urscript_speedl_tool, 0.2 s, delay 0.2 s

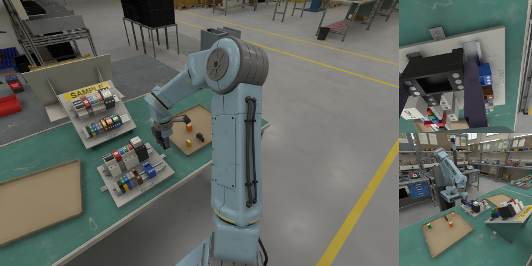R -130 531 545, 0 100 1, 63 0 -77, 59. Base. Camera 653, 0 66 75, 100 0 0

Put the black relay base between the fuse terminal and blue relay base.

speedl(in_tool([-0.183, 0.050, 0.047, 0.00, 0.00, 0.00]), a=5)
rq_move(74)
set_base([0.000, 0.000, 0.00])
